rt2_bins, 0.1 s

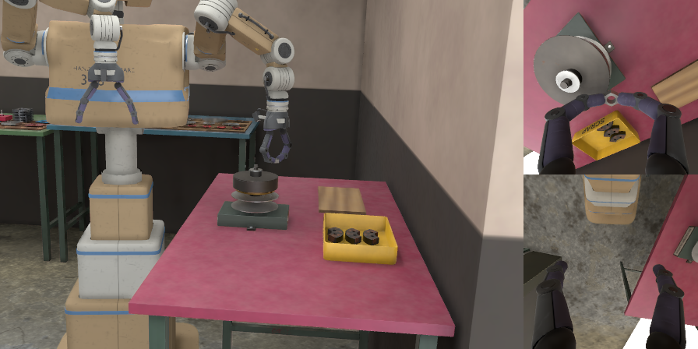R 284 7 280, 0 0 -100, 0 100 0, 126, tips 0 -74 146, 0 74 147. L 273 466 161, 0 0 -100, -71 70 0, 14, tips 0 17 130, 0 -14 130. Base. Camera 1871 269 513, -97 10 -23, 9 100 3

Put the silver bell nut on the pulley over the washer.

0 128 128 128 128 128 128 0 128 128 128 128 128 128 134 116 131 127 128 162 254 128 128 128 128 128 128 128 128 128
